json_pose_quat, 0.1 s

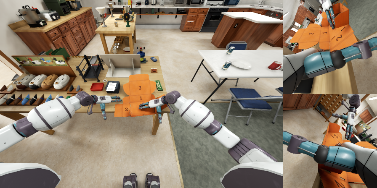R 563 -104 798, 23 0 -97, 8 100 2, 119, tips 154 11 55, 33 175 123, 6 173 140. L 602 304 815, 31 15 -94, -44 90 0, 119, tips 154 -11 55, 38 -173 125, 6 -172 141. Base. Head 0 50. Camera 115 0 1535, 65 0 -76, 0 -100 0
{"right": {"position": [0.563, -0.104, 0.798], "rotation": [0.115, 0.039, 0.993, 0.006], "gripper": 0.119, "thumb": [0.154, 0.011, 0.055], "index": [0.033, 0.175, 0.123], "middle": [0.006, 0.173, 0.140]}, "left": {"position": [0.602, 0.304, 0.815], "rotation": [0.170, -0.223, 0.959, 0.038], "gripper": 0.119, "thumb": [0.154, -0.011, 0.055], "index": [0.038, -0.173, 0.125], "middle": [0.006, -0.172, 0.141]}, "base": [0.000, 0.000, 0.000], "head": [-0.001, 0.872]}

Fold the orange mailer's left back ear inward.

{"right": {"position": [0.563, -0.107, 0.786], "rotation": [0.104, 0.034, 0.994, -0.030], "thumb": [0.154, 0.010, 0.055], "middle": [0.010, 0.159, 0.149]}, "left": {"position": [0.653, 0.280, 0.814], "rotation": [0.176, -0.167, 0.970, 0.032], "thumb": [0.154, -0.011, 0.054], "index": [0.037, -0.173, 0.125], "middle": [0.005, -0.172, 0.140]}}
